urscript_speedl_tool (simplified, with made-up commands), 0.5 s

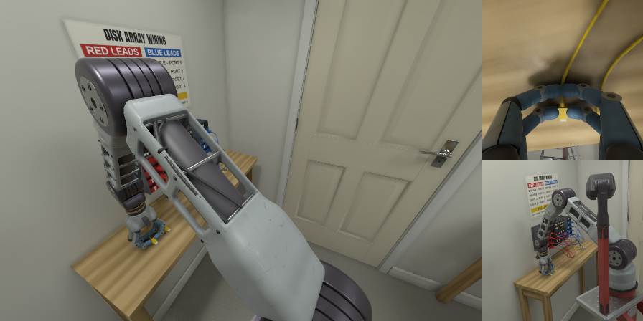R -344 595 409, 9 99 -6, 59 0 81, 0, tips 18 -7 130, 18 5 130, -18 13 130, -18 -13 129. Base. Camera 1414, 0 51 86, 100 0 0

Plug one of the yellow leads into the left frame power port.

speedl(in_tool([-0.005, 0.000, -0.050, 0.00, 0.00, 0.00]), a=5)
rq_move(255)
set_thumb([0.000, 0.000, 0.000])
set_index([0.000, 0.000, 0.000])
set_middle([0.000, 0.000, 0.000])
set_ring([0.000, 0.000, 0.000])
set_base([0.000, 0.000, 0.000])
